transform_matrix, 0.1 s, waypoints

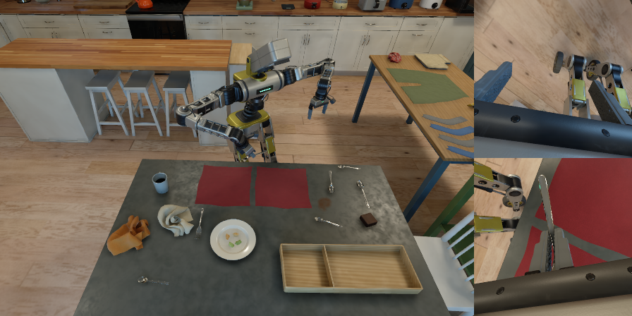R 356 -236 184, 0 50 -86, 100 0 0, 7. L 273 299 214, 0 0 -100, 0 -100 0, 110. Base. Camera 1294 -880 1210, -64 37 -68, 51 86 -1
right matrix: 0.000 1.000 0.001 0.356 0.864 -0.001 0.504 -0.236 0.504 0.001 -0.864 0.184; gripper: 0.007
left matrix: 1.000 0.000 -0.002 0.273 0.000 -1.000 -0.001 0.299 -0.002 0.001 -1.000 0.214; gripper: 0.110
base: 0.000 0.000 0.000

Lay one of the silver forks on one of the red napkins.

right matrix: 0.006 1.000 0.003 0.356 0.864 -0.006 0.503 -0.236 0.503 0.000 -0.864 0.184; gripper: 0.004
left matrix: 1.000 0.000 0.000 0.272 0.000 -1.000 -0.001 0.300 0.000 0.001 -1.000 0.214
base: 0.025 -0.002 -0.124
